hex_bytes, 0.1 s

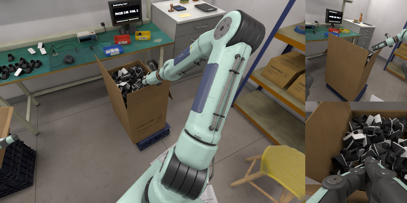R -57 647 730, -55 70 46, 75 16 64, 0, tips 0 18 174, 15 25 191, -15 25 191. L -528 468 266, 46 22 86, 87 -29 -39, 152, tips 0 92 177, 15 -91 178, -15 -91 178. Camera 1494, 0 75 66, 100 0 0

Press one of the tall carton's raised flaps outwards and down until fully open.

73C7E47807FE812801FFF800800800800800800800800800800800800800800800000800800800800800800800800800
